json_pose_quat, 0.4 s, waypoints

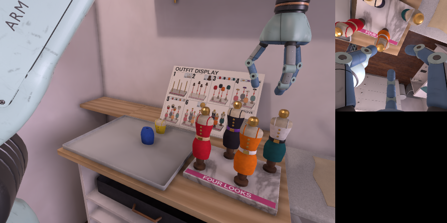R 319 -435 294, -1 0 -100, -53 -85 0, 59, tips 0 -38 146, 33 19 147, -33 19 146. Base. Camera -143 -244 385, 93 11 -36, 13 -99 3
{"arm": {"position": [0.319, -0.435, 0.294], "rotation": [0.001, 0.961, -0.277, -0.003], "gripper": 0.059, "thumb": [0.000, -0.038, 0.146], "index": [0.033, 0.019, 0.147], "middle": [-0.033, 0.019, 0.146]}, "base": [0.000, 0.000, 0.000]}

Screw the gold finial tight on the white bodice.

{"done": true}
